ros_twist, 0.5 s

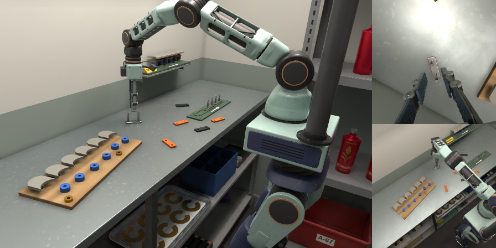R 666 -22 84, 1 0 -100, -75 66 -1, 36. Base. Camera -156 963 531, 46 -80 -38, -86 -51 6

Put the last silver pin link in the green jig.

twist: {linear: {x: -0.002, y: 0.002, z: -0.097}, angular: {x: 0.00, y: 0.00, z: 0.00}}
gripper: {position: 0.036}
cmd_vel: {linear: {x: 0.000, y: 0.000}, angular: {z: 0.000}}
